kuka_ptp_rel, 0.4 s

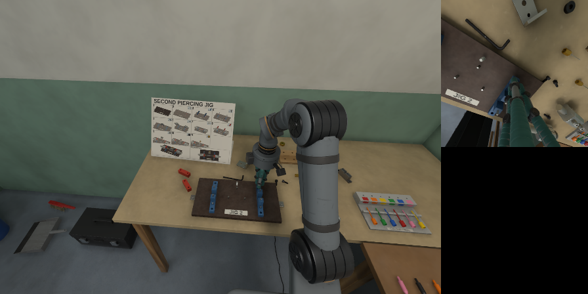R joints 11 -25 27 108 -14 53 -76, 556 57 50, 0 0 -100, 97 -24 0, 10. Torso joints 669. Base. Camera 24 176 711, 75 7 -66, 9 -100 0

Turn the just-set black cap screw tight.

PTP_REL {A1 -5.13, A2 7.41, A3 -0.78, A4 1.16, A5 0.27, A6 -0.27, A7 43.55}
GRIP(0.0)
